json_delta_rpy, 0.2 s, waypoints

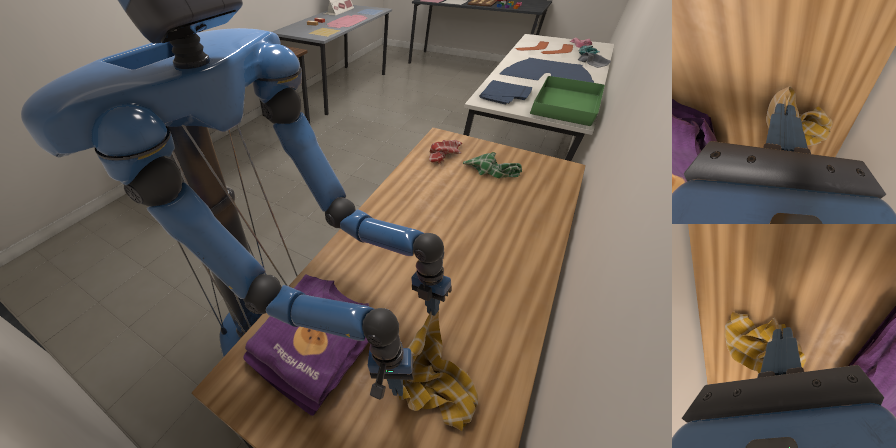R 677 -152 941, 27 -2 -96, -88 -41 -24, 2. L 664 101 939, 23 -5 -97, 97 -9 24, 3. Base. Camera 764 -493 1798, -43 59 -68, 83 56 -4

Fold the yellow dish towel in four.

{"right": {"position": {"x": 2.8, "y": -0.2, "z": 13.4}, "rotation": {"roll": 1.6, "pitch": -2.4, "yaw": -2.5}, "grip": 0.00}, "left": {"position": {"x": 5.7, "y": 4.9, "z": 14.4}, "rotation": {"roll": 0.5, "pitch": -3.0, "yaw": 0.5}, "grip": 0.00}, "base": {"forward": -0.1, "left": 0.0, "turn_left": 0.0}}
